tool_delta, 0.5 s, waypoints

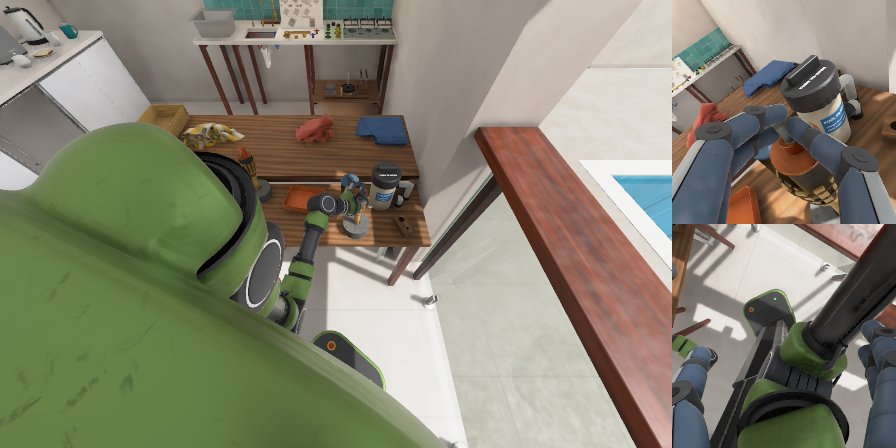R 312 129 -105, 6 100 4, 53 0 -85, 126, tips 0 -75 146, 12 74 147, -12 74 147. L 99 668 599, 44 25 86, 68 53 -50, 1, tips 0 10 145, 12 -5 145, -12 -10 146. Base. Head 40 57. Camera 1722, 0 84 54, 100 0 0

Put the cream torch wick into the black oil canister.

R500500500 L499500500500500500507t500502499i500495502m500494502 B499501501
